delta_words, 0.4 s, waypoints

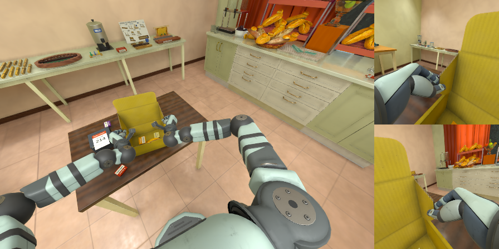R -130 517 494, -64 50 58, 60 -16 79, 0, tips 15 32 105, 14 43 105, 5 38 53, -9 36 47. L -336 518 406, 0 51 86, 98 16 -9, 0, tips 16 -34 104, 14 -46 104, 6 -38 53, -8 -36 47. Base. Head -24 49. Camera 684, 0 75 66, 100 0 0

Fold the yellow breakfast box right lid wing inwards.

R left 7 down 1 near 4 tipnear 1 cw 3t499515494i503485493m500500500r500500500 L right 7 down 4 away 2 ccw 3 tipright 1t499489495i502510496m500500500r500501501 B500500500
